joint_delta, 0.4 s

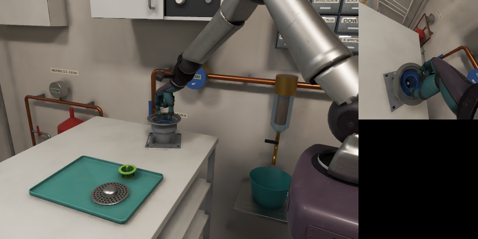R joints 22 45 -4 83 23 16 -26, 649 -246 108, 0 0 -100, 95 -32 0, 30, tips 15 15 124, 14 77 125, 6 43 72, -10 40 62, -21 40 57. Torso joints 730. Camera 127 579 452, 45 -82 -35, -87 -49 2

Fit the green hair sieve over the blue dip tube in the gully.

R502485507509495501489486t500512500i501488500m500500502r500501503l501500503
